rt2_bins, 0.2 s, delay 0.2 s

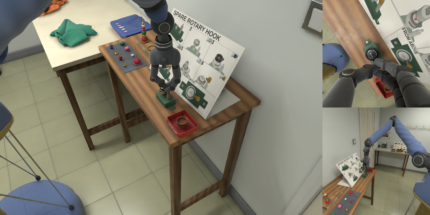R 434 -690 99, 1 -2 -100, 23 -97 2, 0, tips 0 -5 174, 15 4 175, -15 3 176. Base. Camera -296 -925 738, 67 24 -70, 30 -95 -4

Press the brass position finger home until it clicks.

0 128 128 132 128 128 128 223 128 122 129 128 130 129 128 130 129 128 128 128
